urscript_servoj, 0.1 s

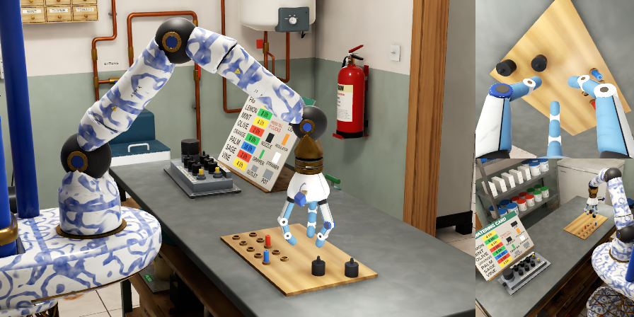R joints 33 35 -3 93 3 53 -147, 468 -286 77, 0 1 -100, -34 94 1, 49, tips 0 -32 146, 28 16 147, -28 16 147. Torso joints 540. Base. Camera -233 -1513 620, 39 89 -25, 91 -41 -2
servoj([0.5797, 0.6054, -0.0522, 1.6230, 0.0495, 0.9214, -2.5664])
rq_move(167)
set_thumb([0.000, -0.032, 0.146])
set_index([0.028, 0.016, 0.147])
set_middle([-0.028, 0.016, 0.147])
set_torso([0.540])
set_base([0.000, 0.000, 0.0000])

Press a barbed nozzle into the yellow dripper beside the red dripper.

servoj([0.6324, 0.6617, -0.0523, 1.5421, 0.0479, 0.9373, -2.6157])
rq_move(168)
set_thumb([0.000, -0.033, 0.146])
set_index([0.028, 0.017, 0.147])
